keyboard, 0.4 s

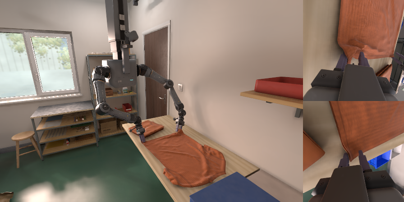R -95 758 1263, 28 89 -37, 40 -46 -79, 33. L 277 755 1447, -28 78 -55, -76 -53 -37, 36. Base. Camera 1587, 0 27 96, 100 2 0

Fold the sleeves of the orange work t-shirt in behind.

R> a9 r28 w12 L> d11 r24 w26
